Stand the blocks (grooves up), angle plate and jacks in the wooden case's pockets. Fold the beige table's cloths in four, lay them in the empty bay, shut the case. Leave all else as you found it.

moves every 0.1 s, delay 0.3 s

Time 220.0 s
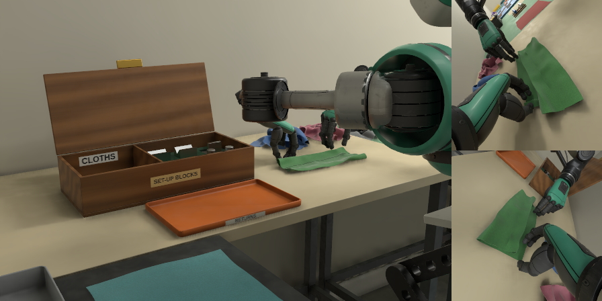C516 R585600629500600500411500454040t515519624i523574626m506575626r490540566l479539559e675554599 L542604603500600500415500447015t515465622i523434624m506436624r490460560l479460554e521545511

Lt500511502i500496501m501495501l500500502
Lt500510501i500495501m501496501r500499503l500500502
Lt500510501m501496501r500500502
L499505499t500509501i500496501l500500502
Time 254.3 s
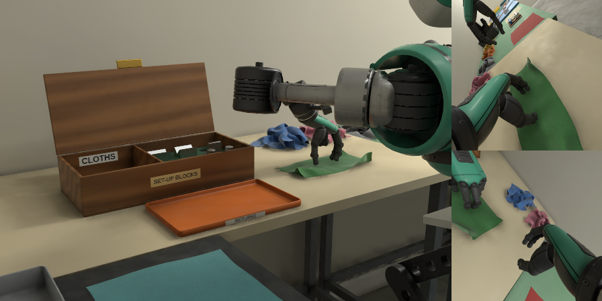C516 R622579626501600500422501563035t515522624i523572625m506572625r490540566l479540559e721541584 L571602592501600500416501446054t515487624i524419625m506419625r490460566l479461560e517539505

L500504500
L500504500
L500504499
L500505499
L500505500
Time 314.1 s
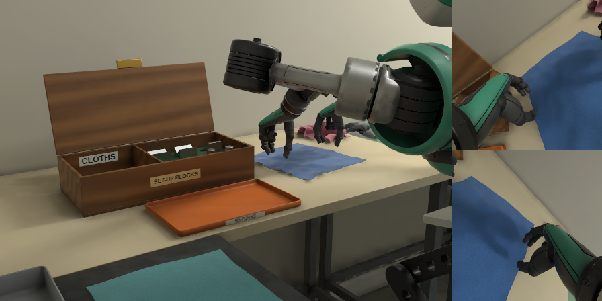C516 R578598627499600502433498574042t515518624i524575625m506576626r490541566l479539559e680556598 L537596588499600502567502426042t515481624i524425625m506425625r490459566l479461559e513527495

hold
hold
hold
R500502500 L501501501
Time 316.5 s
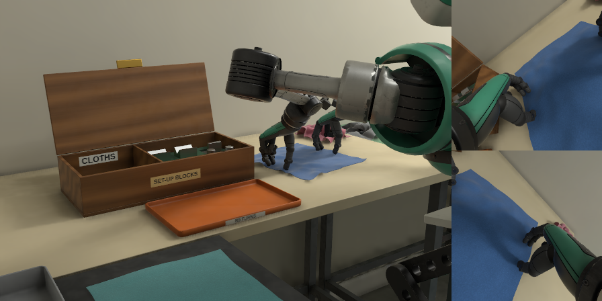C516 R578604628499600502433498574042t514519624i524575625m506576625r490541566l479539559e679559597 L537604589499600502567502426041t514481624i524425625m506425625r490459566l479461559e514531498

R499505501t501504500i500495500m500496500 Li500505500m500505500
Rt501504500i500495500m500496500 Lt501496500m500505500
R499506501i500495500m500496500 Li500505500m500505500
Rt501504500i500495500m500496500 Li500505500m500505500
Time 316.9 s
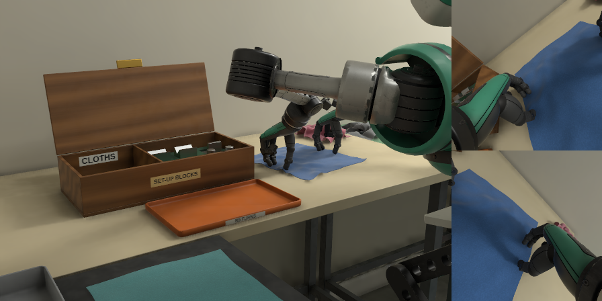C516 R578604628499600502433498574036t514520624i524571625m506572625r490541566l479539559e679559597 L538604589499600502567502426035t514480624i524429625m506429625r490459566l479461559e514531498

R500505501t501505500i500495500m500496500 Lt501496500i500505500m500505500
Ri500495500m500496500 Li500505500m500505500
Rt501505500i500495500m500496500 Lt501496500i500505500m500505500
Rt501505500i500495500m500496500 Lt501496500i500505500m500505500
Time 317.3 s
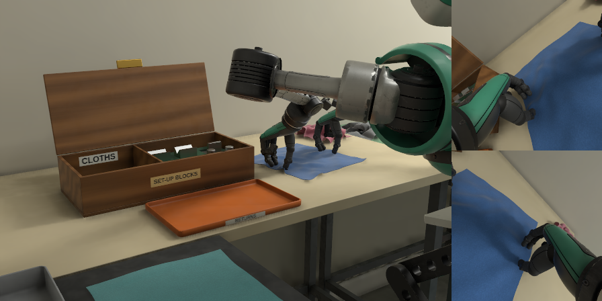C516 R578604628499600502433498574030t514521624i524565625m506567625r490541566l479539559e679559597 L538604589499600502567502426028t514478624i524435625m506435625r490459566l479461559e514531498

Rt501505500i500494500m500496500 Lt501495500i500505500m500505500
Rt501505500i500494500m500496500 Li500505500m500505500
Rt501505500i500494500m500496500 L499506500t500495500i500505500m500505500
Rt501506500i499494499m500496500 Lt500495500i500506500m500505500
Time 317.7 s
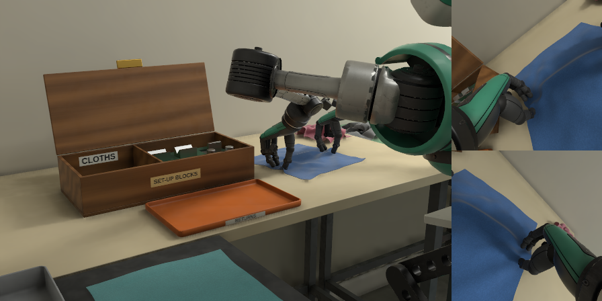C516 R578604628499600502433498574021t514525624i524559626m506562625r490541566l479539559e679559597 L538604589499600502567502426020t515476624i524441625m506441625r490459566l479461559e514531498

Rt500506500i499493499m500496500 Lt500495500i500506499m500505500
Rt500506500m500496500 L499505500t501494500i500506499m500505500
Rt500506500m500495500 Lt501494500i499505499m500505500
Rt500506500m500496500 Lt501494500
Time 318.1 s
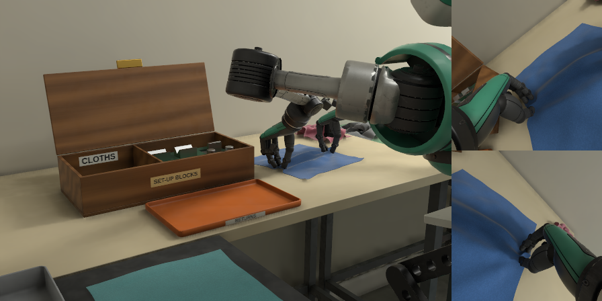C516 R578604628499600502433498574011t515529624i524552626m506557625r490541566l479539559e679559597 L538604589499600502567503426011t514472624i524446626m506447625r490459566l479461559e514531498

Rt501507499m500495500 L499506500t500493500
Rt501502500m500495500 Lt501490498i499503499m500504498
Rt501504499i500501500m500499499 L499506500t502477492i497510496m499510494r500500498l500499498
Rt502516495i498494498m499495497r500500499l500500499 Lt504466484i494516492m498516490r500500497l501500497
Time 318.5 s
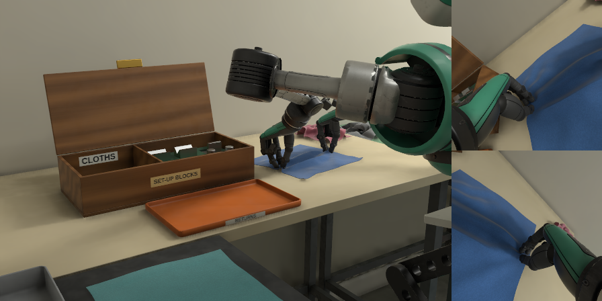C516 R578604628499600502433498574001t514534625i524548625m506552625r490541566l479539559e679559597 L537604589498600502567503426002t515469625i524452625m506452626r490459566l479461559e514531498

Rt503528489i496488495m499489493r500500497l500500497 L499505500t504464483i494516492m497517490l501500497
Rt505535483i495484492m498485490 Lr500500497l501499497
Rr500500497 Lr500500497l501500498
Ri495484492r500500497l501501497 Ll500500498
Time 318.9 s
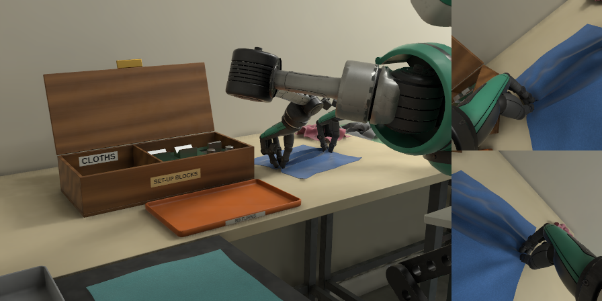C516 R578604628499600502433498574000t515536625i524548625m506550625r490541566l479539559e680559597 L537604589498600502567503426000t515466625i524454624m507452625r490459564l479461558e514531498

Rm498485491 Lr500500497l500500498
Rr500500497 Ll500500498
Rr500501497l500500498 Lr499499497l500499498
Rt505534483l500500498
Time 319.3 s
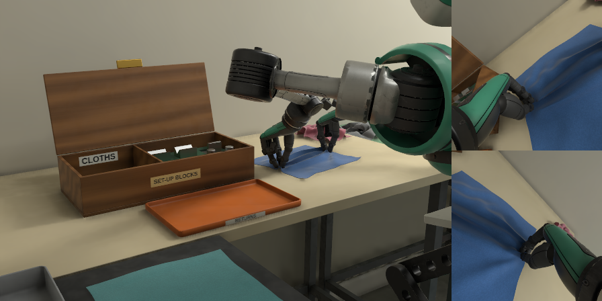C516 R578604628499600502433498574000t515538624i523548625m507550625r490541562l479539556e680559597 L538604590499600502567503426000t515466625i523454624m506452626r491459561l479461555e514531498

Rr500501497l500501498 Ll500499499
R500504501 Lr500499499l500499499
R500503501r500501498l500501499 L499504499
R500501501l500501499 L499501499r500499499l500499499
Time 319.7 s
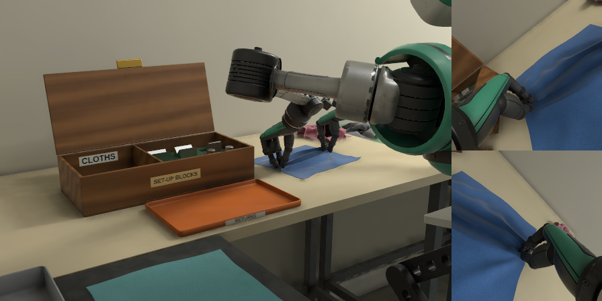C516 R578604628499600502433498574000t514538624i524548625m505550625r490541558l479540553e680559597 L538604590498600502567503426000t515466625i523454624m506452626r490459557l479460552e514531498

R500498501r500501499 L499498499r500499499
R500494501 L499494500m498517489
R501489501 L499490500
R501487500 L500488499
R501488500 L500489499499500500500
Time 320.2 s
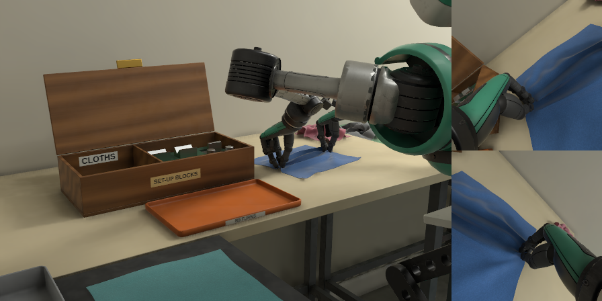C516 R578604628499600502433498574000t514538624i524548625m505550625r490542556l478542551e680559597 L537604589499600502567502426000t515466625i523454624m506452626r490458556l478458551e514531498

R500490500 L500490500
R500492501 L499492500
R500495501499500500500 L499495500
R500497500 L500497500
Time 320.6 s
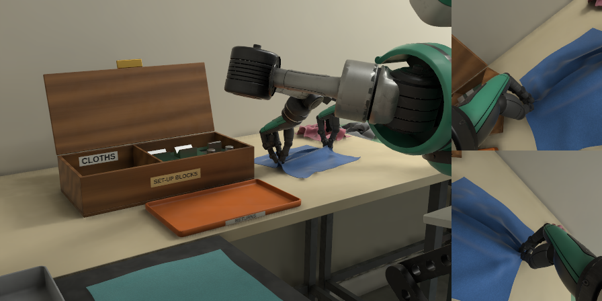C516 R578599628499600502433498574000t514538624i524548625m505550625r490543556l478542551e680557598 L537599589499600502567502426000t515466625i523454624m506453626r490457556l478458551e513529497

hold
hold
L500500499
hold
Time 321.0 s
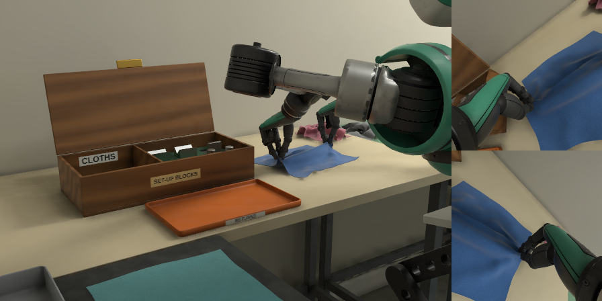C516 R578597628499600501433499574000t514538624i524548625m505550625r490543556l478542551e679557598 L537597589499600501567502426000t515466625i523454624m506453626r490457556l478458551e513528497

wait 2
R500498500 L499498500
R500496500 L499495501500501500500
R500492501500501500500 L499491502
R500488501 L498487502500501500500
R500483501500502500500 L497481503500502500500
R500480501 L497477504500503500500e501488497
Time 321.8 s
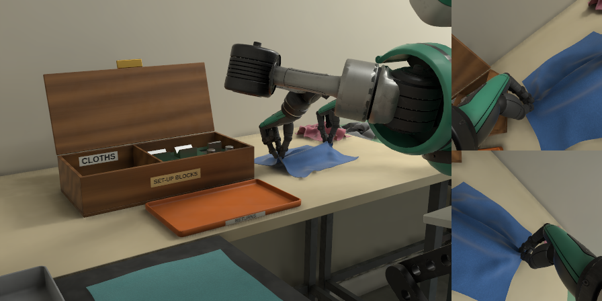C516 R577596628499600501433499574000t514538624i524548625m505550625r490543556l478542551e679556598 L537596590499600501567502426000t515466625i523454624m506453626r490457556l478458551e513528497

R499479501500502500500 L496476505500503500500
R499479502500502500500 L495476507500503500500
R499480503501503500500 L494478508501503500500
R498480504501503500500 L493480510501503501500
